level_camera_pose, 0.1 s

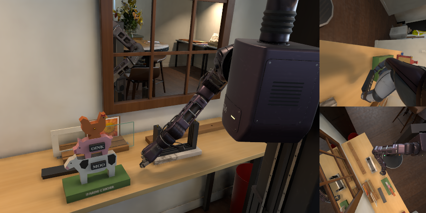R -25 619 901, -39 76 52, -57 25 -79, 35, tips 13 7 104, 13 71 105, 5 38 53, -9 35 48, -18 34 43. Base. Camera 684, 2 37 93, 100 -6 0
R494655475461576552443525421035t500500500i500500500m500500500r500500500l500500500 B500500500

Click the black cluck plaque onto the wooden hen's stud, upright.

R502650473463576553457536417020t502529495i503471494l500501500
